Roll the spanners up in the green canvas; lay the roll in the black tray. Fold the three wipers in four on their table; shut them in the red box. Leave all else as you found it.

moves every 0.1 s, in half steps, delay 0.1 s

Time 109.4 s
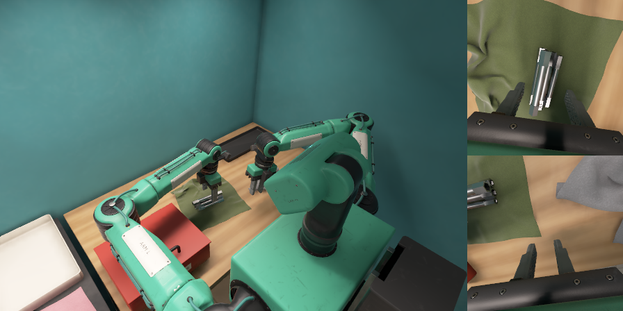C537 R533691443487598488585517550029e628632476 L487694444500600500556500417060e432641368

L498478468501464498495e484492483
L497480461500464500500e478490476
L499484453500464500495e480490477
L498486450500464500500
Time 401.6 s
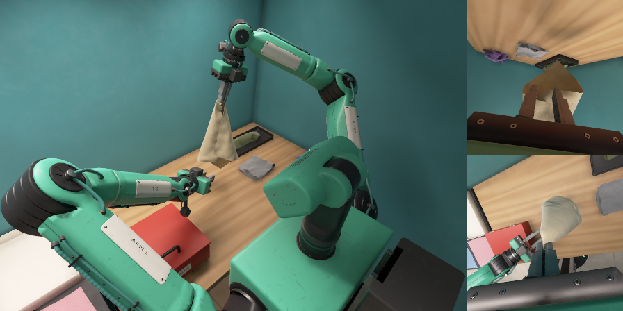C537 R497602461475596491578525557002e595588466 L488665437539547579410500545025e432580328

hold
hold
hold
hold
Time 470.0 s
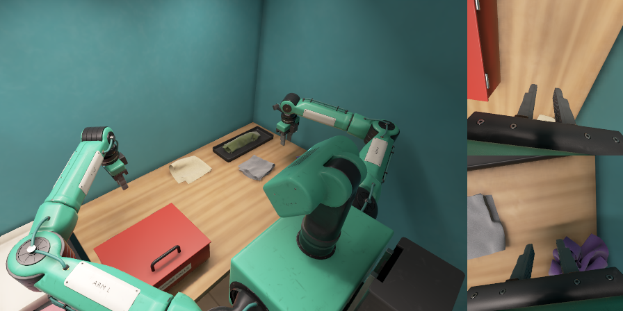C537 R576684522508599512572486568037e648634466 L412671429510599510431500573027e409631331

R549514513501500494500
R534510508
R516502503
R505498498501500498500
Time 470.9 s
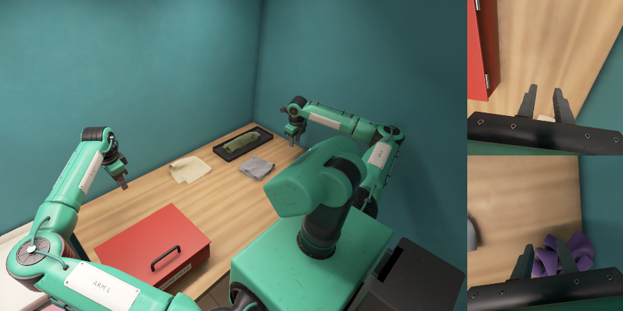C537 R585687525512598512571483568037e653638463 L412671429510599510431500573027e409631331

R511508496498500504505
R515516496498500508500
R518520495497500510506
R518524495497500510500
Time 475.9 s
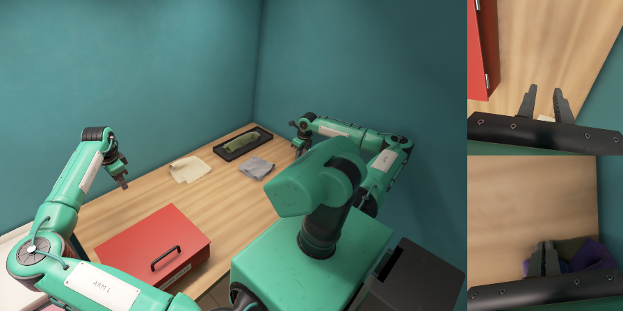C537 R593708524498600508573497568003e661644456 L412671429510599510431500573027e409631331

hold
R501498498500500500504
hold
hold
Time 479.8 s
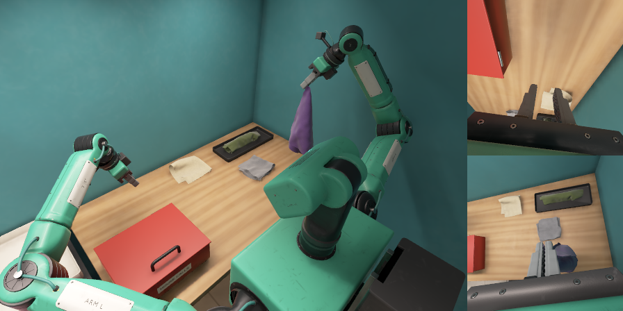C537 R570599489453584527566513574003e653624460 L424667430534589529434500575027e406639323

R433492456496496505500e476468508 L549482504519504480500
R430492457496496505500 L550482502517502479500
R427492458496496505500 L554482504517502479500
R425496459496496505500 L554486504517502479500
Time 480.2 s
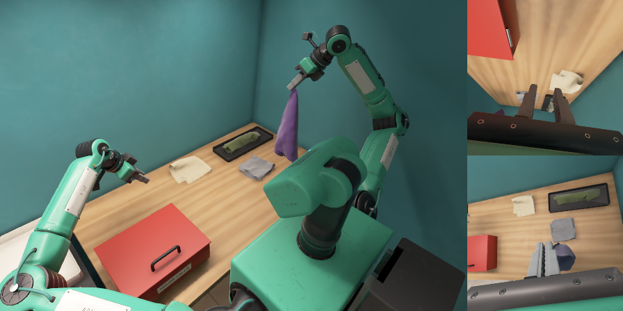C537 R554598479449583523564518575003e646616463 L435663431548578540436500577027e404646319

R426496459497496505500 L552488503517504479500
R427496462497496505500e465468507 L547488503519504480500
R426498464498496504500 L546490502516502481500
R424500465498498504500 L548492501515500483500
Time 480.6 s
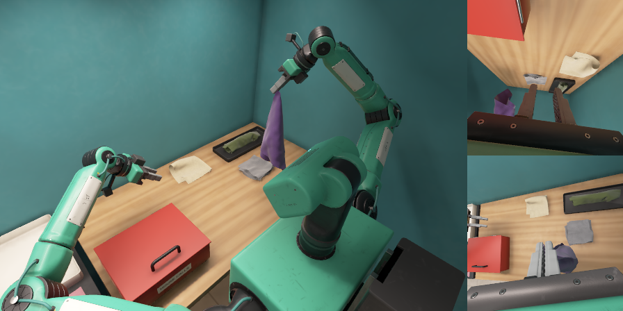C537 R538597472446582520561521576003e638609465 L446661433560564548438500578027e404653317

R417504466498498504500 L548494501512500484500e502524496
R413506468 L547494503512502484500e503524499
R412508470499498502500 L549496504514502485500
R416508472498498504500 L547494503514502485500
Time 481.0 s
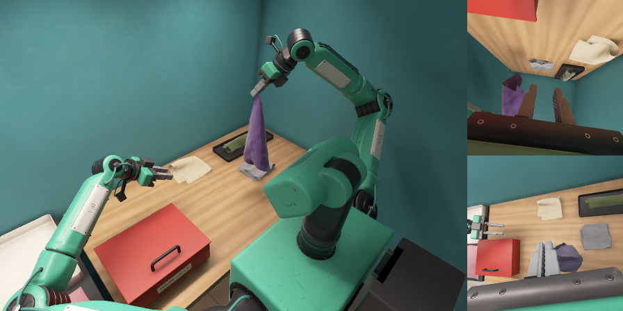C537 R519599466445582519560523577003e626601467 L457660434567552553438500579027e405658316

R423506476498498504500e445474504 L541494502512500484500
R435506479498498504500e453476501 L535494502512500484500
R454504484 L527494500512502484500
R472502489499498502500 L521494499512502484500
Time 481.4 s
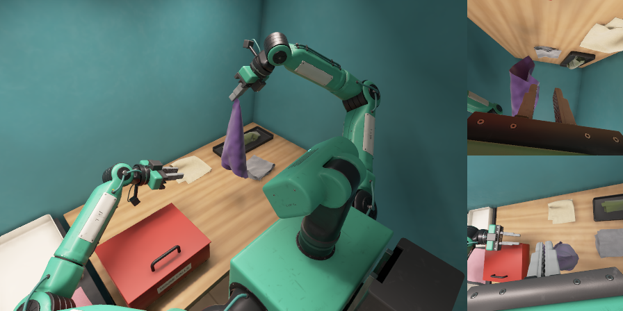C537 R504601461444581517559525577003e616596468 L465659434573538557439500579027e406665315

R487500494 L509496500510500489500
hold
L501496498
hold
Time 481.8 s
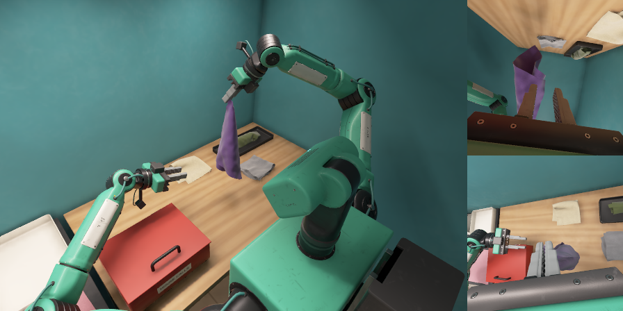C537 R501601461443581516558526577003e614596468 L466658435575531558439500579027e407669315

R501498498
hold
hold
hold
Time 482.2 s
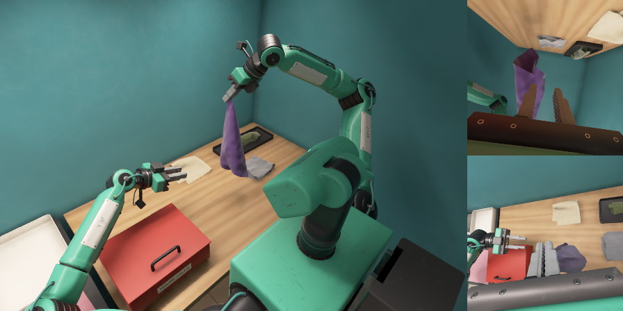C537 R501601461443581516558526577003e614596468 L466658435575531558439500579027e407669315

hold
hold
hold
hold
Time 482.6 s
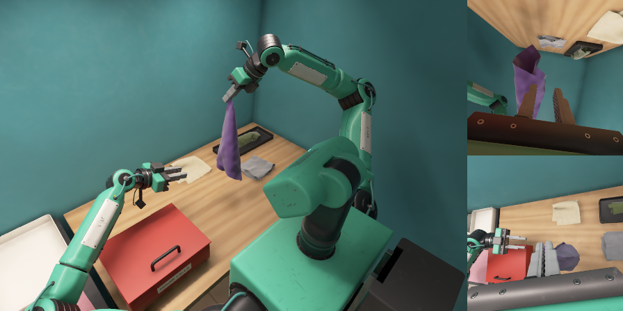C537 R501601461443581516558526577003e614596468 L466658435575531558439500579027e407669315

hold
hold
hold
hold
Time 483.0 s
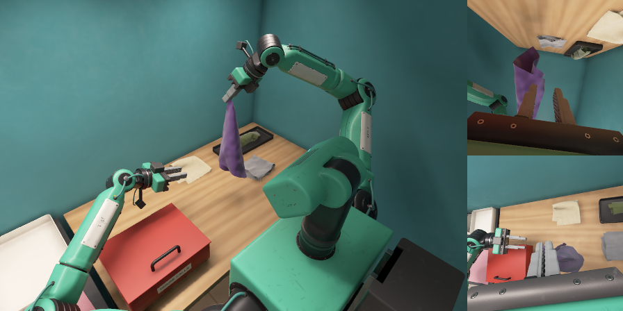C537 R501601461443581516558526577003e614596468 L466658435575531558439500579027e407669315

hold
hold
hold
hold
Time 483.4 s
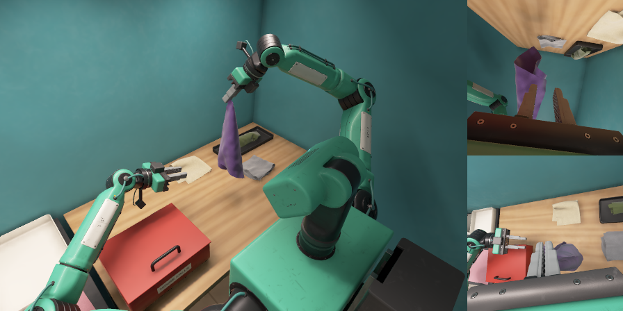C537 R501601461443581516558526577003e614596468 L466658435575531558439500579027e407669315

hold
hold
hold
hold
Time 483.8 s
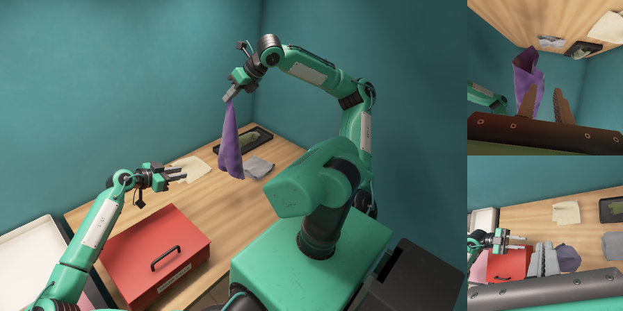C537 R501601461443581516558526577003e614596468 L466658435575531558439500579027e407669315

hold
hold
hold
hold
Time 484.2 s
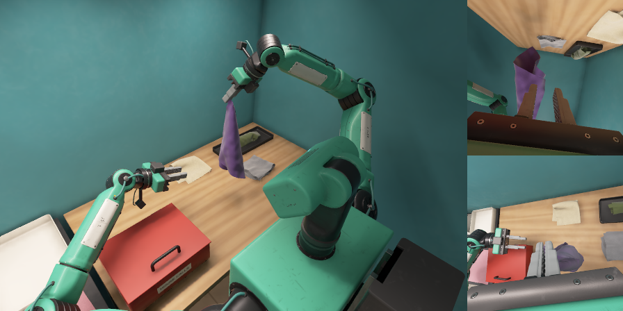C537 R501601461443581516558526577003e614596468 L466658435575531558439500579027e407669315

hold
hold
hold
hold
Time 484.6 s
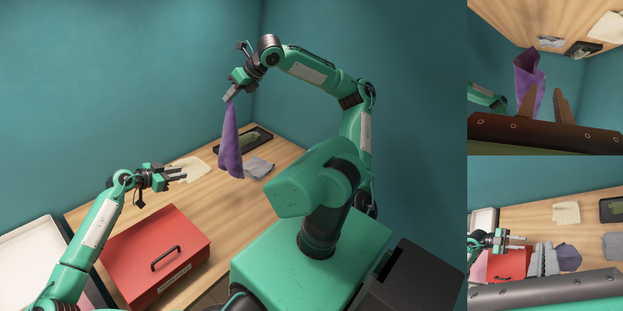C537 R501601461443581516558526577003e614596468 L466658435575531558439500579027e407669315

hold
hold
hold
hold
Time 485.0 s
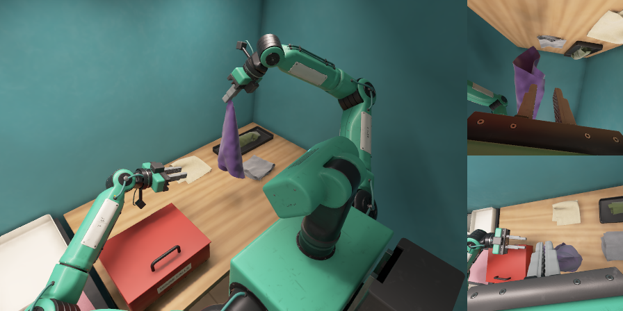C537 R501601461443581516558526577003e614596468 L466658435575531558439500579027e407669315

hold
hold
hold
hold
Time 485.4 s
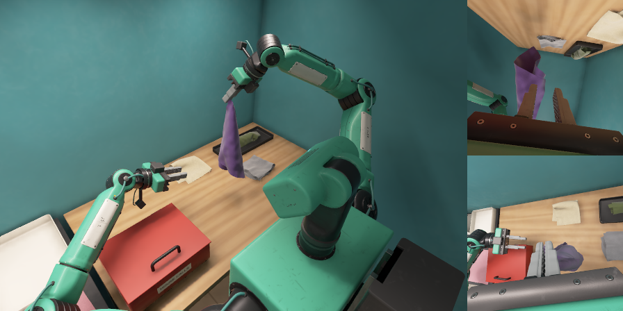C537 R501601461443581516558526577003e614596468 L466658435575531558439500579027e407669315

hold
hold
hold
hold
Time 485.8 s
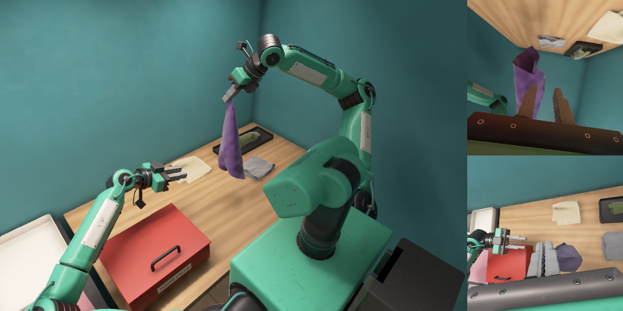C537 R501601461443581516558526577003e614596468 L466658435575531558439500579027e407669315

hold
R502498496502492501500
R504498495504484500500
R506500496508476497500
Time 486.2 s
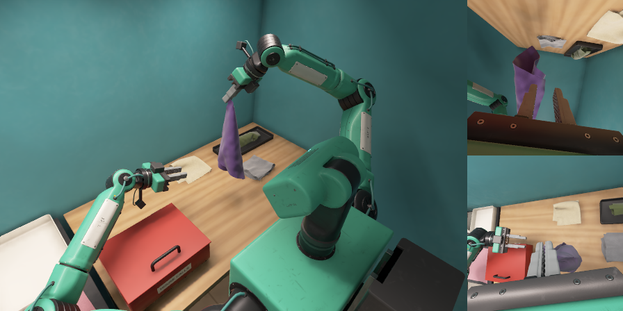C537 R501601460442580515555525580003e614597468 L466658434575531558439500579027e407669315

R506500496513472497500
R505500494513468497500
R505500494513466497500
R507500495513466497500
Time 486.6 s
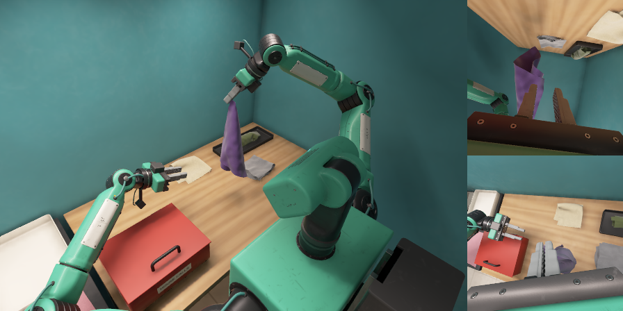C537 R502601460442581508534516593003e615600470 L466658435575531558439500579027e407669315

R507500495512466499500e503510504
R507500495512468499500
R507500495514468498500 L502498496
R507500495514468498500
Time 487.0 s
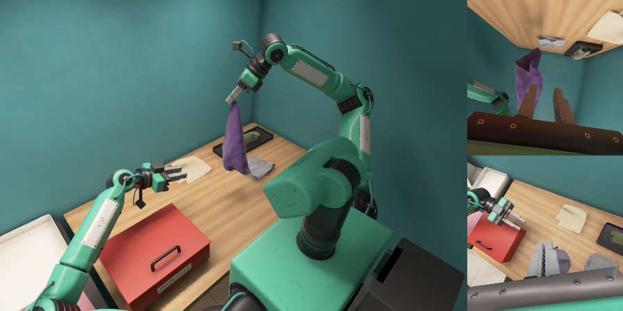C537 R503602459441581501510506599003e615602471 L467658434575531558439500579027e407669315

R507502495513468497500
R507500495512466499500
R505500494513466502500
R505500494512468503500
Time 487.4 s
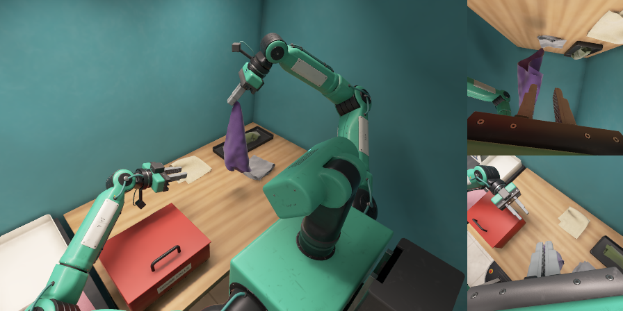C537 R505602459442581494485497599003e615605472 L466658434575531558439500579027e407669315

R507500495512466503500e502510505
R507500495512466503500
R508500493511468505500
R505502494511468505500
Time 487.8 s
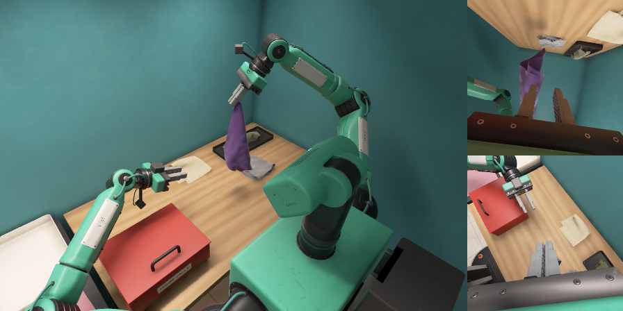C537 R506603458442580487462488592003e615608473 L467658434575531558439500579027e407668315

R507500495512466503500
R507500495512466503500
R508500493512466503500
R508500493511468505500
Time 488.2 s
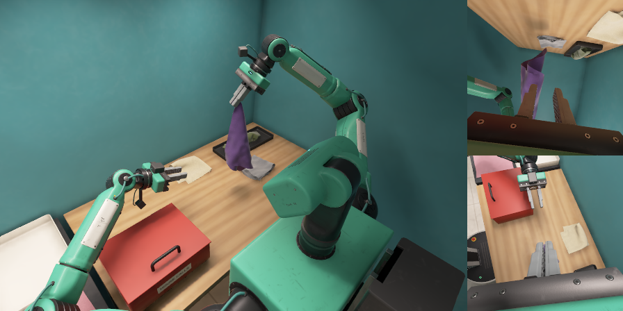C537 R507603457444580479441479578003e614611475 L466658434575531558439500579027e407668315

R507502495511468505500e496508503
R506502496513468506500
R506500496513468509500
R505500494513468511500
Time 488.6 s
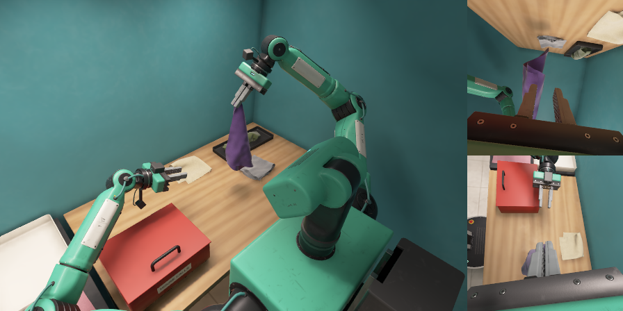C537 R509604457446580473425469559003e614613475 L467658434575531558439500579027e407669315

R505500494511468510500
R506500496512468508500
R506502496512468508500
R507502495512470508500e494506504
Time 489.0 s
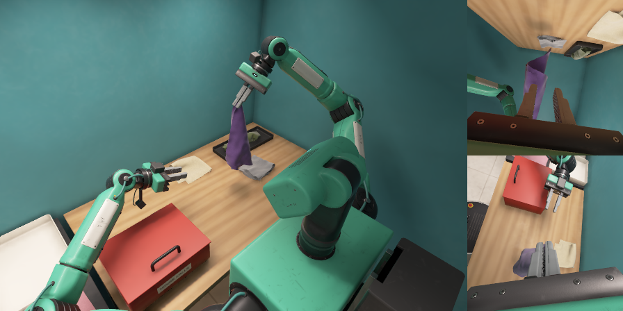C537 R510604456448579467416460537003e613616477 L467658434575531558439500579027e407669315

R504500495510476507500e496504503
R504498495508482506500
R504500497505486504500
hold
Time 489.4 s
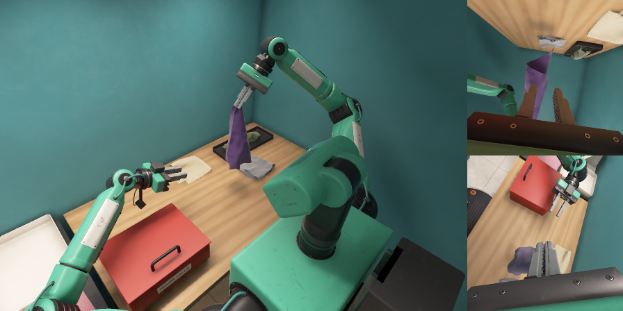C537 R510605456449578464414454522003e613617477 L467658434575531558439500579027e407668315

hold
R500498496
hold
hold
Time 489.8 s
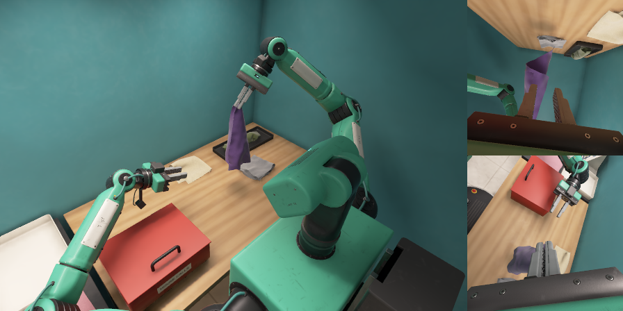C537 R510605456449578463414454521003e612617477 L467658434575531558439500579027e407668315

hold
hold
hold
hold
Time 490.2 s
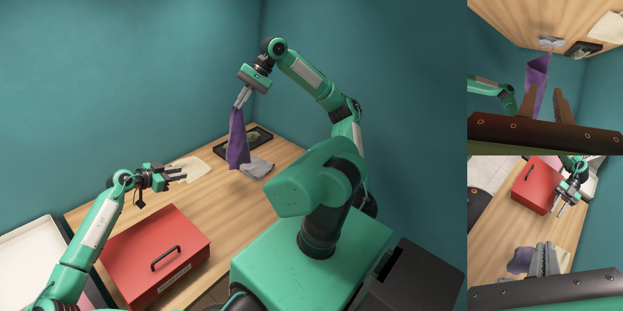C537 R510605456449578463414454521003e612617477 L467658434575531558439500579027e407668315

hold
hold
hold
hold
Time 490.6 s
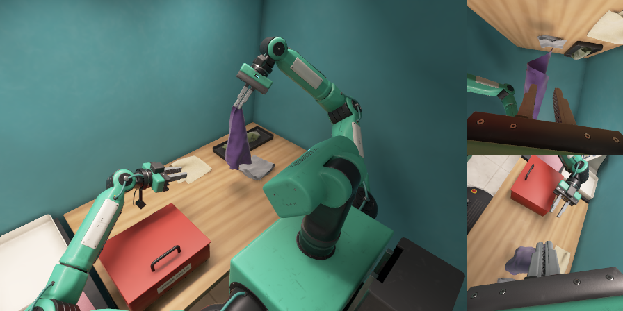C537 R510605456449578463414454521003e612617477 L467658434575531558439500579027e407668315

hold
R503498495502490501500 L505498498499508502500
R502498492502482501500 L507496499499516502500
R500500491500480500500 L510494503499518502500
R501500489500480500500 L515494505498520504500
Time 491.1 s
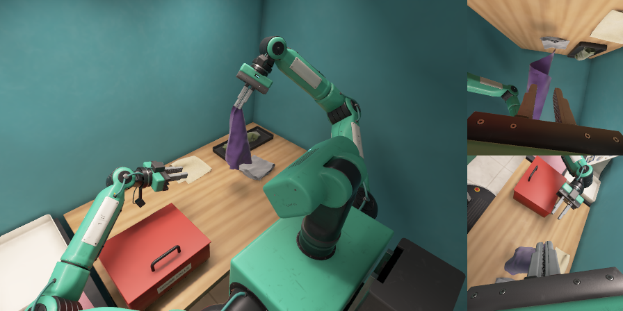C537 R511605455452578460413454514003e610617478 L467658435579532552445500583027e408669319

R502500487500478500500 L519492507498520504500
R503500486500478500500 L521490508499518502500
R501500485500480500500e479496501 L520490510499518502500
R499500484501480498500 L520490510498518504500
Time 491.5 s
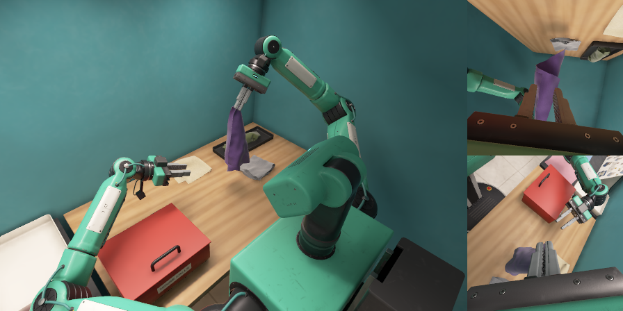C537 R511605453459578452411454500003e606618478 L471657437585534540457500590027e410667328

R499500484501480498500 L520490510498518504500
R498500486500480500500 L519492507499518502500
R498500486500478500500 L519492507499518502500
R499498484500478500500 L522492506501518503500
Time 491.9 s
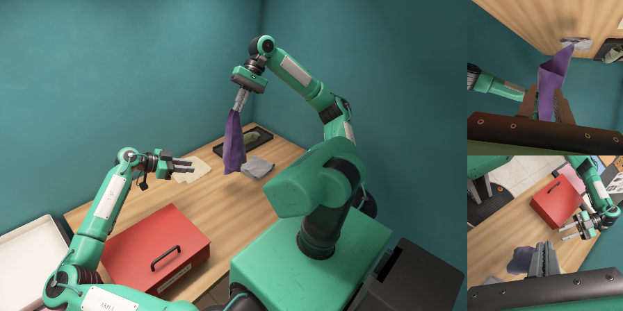C537 R510605451467578447412454486003e602618479 L475655439589536528470500595027e413665337

R500498482500478500500 L526492506501518503500
R498500481500480500500 L530494503499518502500
R497500483500480500500 L530494503499518502500
R497500483500478500500e473496500 L528492502499518502500
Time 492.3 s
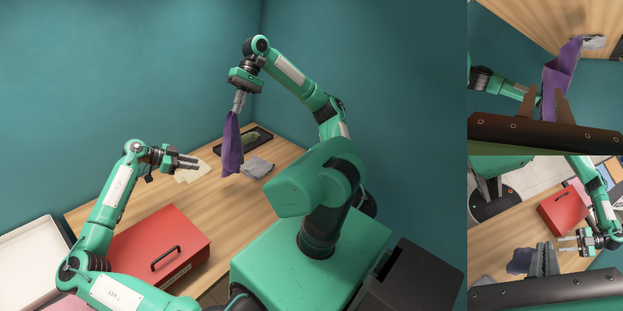C537 R510606448476578442415454473003e596618479 L481654441592537515483500599027e417664346

R497500483500478500500 L527492500501516503500
R497498483502478501500 L524494496501516503500
R500498487502478501500 L516496495499518502500
R500498491500480500500 L511496496500516500500
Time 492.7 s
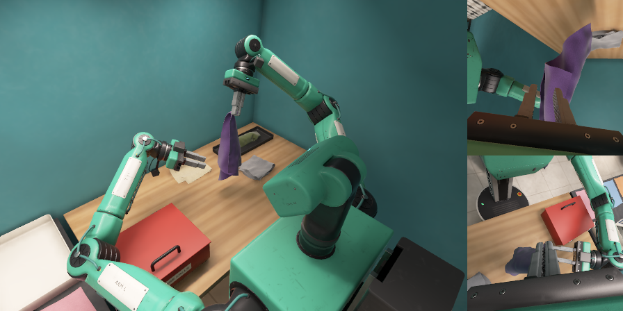C537 R509606445485578440421454459003e591617479 L486653441592539504496500600027e421661353

L505498498500510500500
R502498496500496500500 L502498496
hold
hold
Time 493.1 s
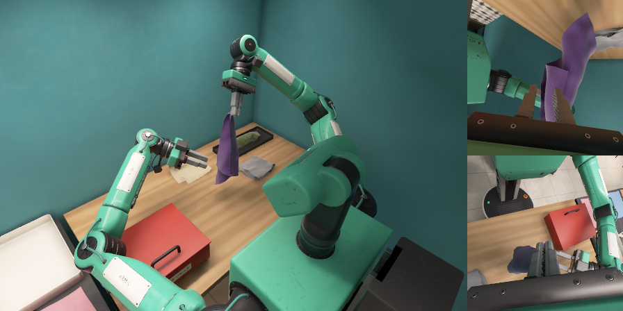C537 R509606445490578438424454454003e589618479 L487653441592539498503500600027e422661355

hold
hold
hold
hold
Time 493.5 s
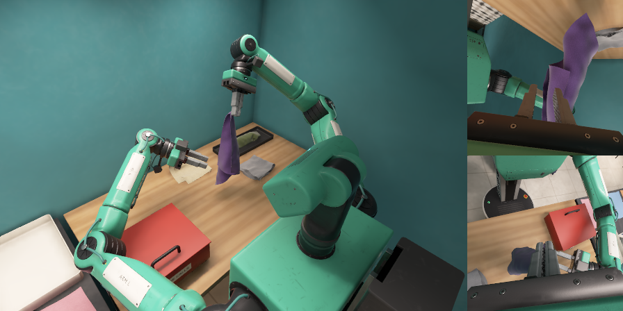C537 R509606445490578438424454454003e589618479 L487653441592539498502500600027e422661355

hold
hold
hold
hold
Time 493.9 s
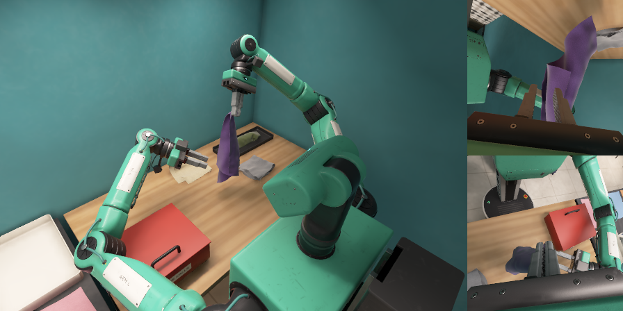C537 R509606445490578438424454454003e589618479 L487653441592539498502500600027e422661355

hold
hold
hold
hold
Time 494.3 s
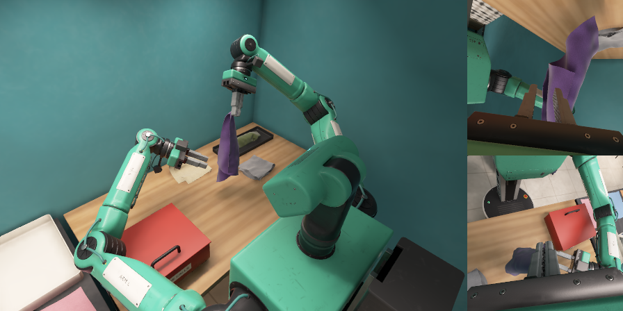C537 R509606445490578438424454454003e589618479 L487653441592539498502500600027e422661355

hold
hold
hold
hold
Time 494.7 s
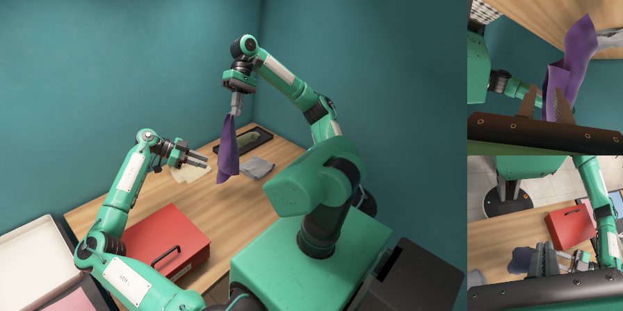C537 R509606445490578438424454454003e589618479 L487653441592539498502500600027e422661355

hold
hold
hold
L507494495
L515488492502498501500
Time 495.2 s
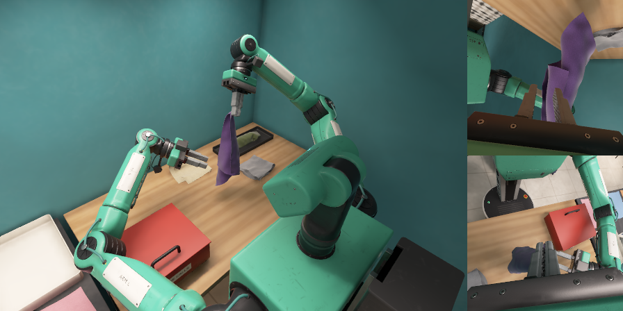C537 R509606445490578438424454454003e589618479 L487653441592539498502500600027e422661355

L523484489502496501500
R500498496 L526482488500494500500
L528484489500494500500
L529486490500494500500
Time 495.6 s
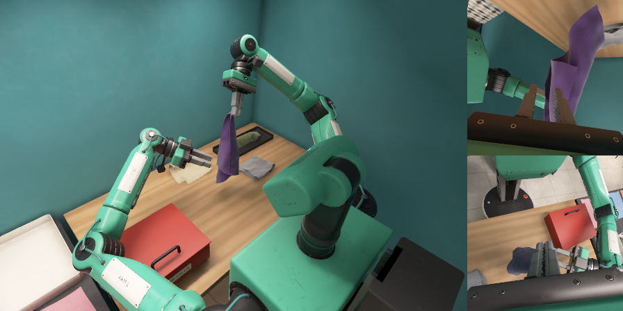C537 R509606445490578438424454454003e589618479 L491650439592539500500500600027e421661354

L530488493500494500500
L530490493
L530494493501496498500
L531498495500496500500e500498500
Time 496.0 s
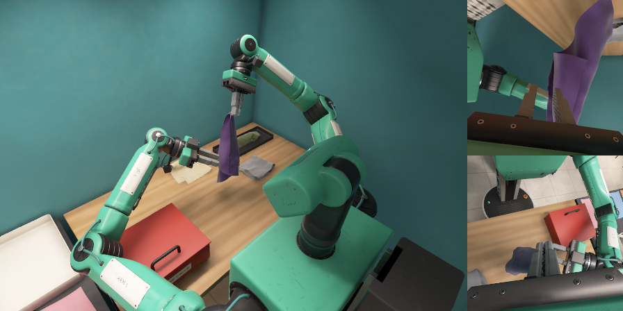C537 R509606445490578438424454454003e589618479 L498648438592539504496500600027e421660353

L529500496500496500500
L529502496
L530508497
L530510499
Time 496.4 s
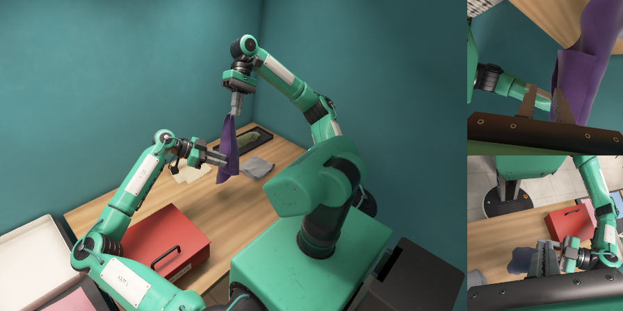C537 R509606445490578438424454454003e589618479 L505648438592539506493500600027e421660354

L527512500
L522512500
L518510500
L513506500
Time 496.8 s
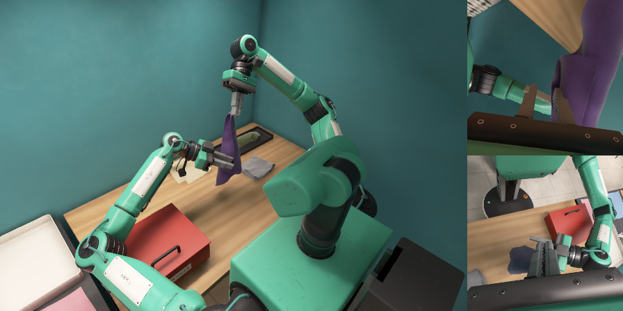C537 R509606445490578438424454454003e589618479 L510651438592539506494500600027e423662355

L507502499
L502500496
hold
hold
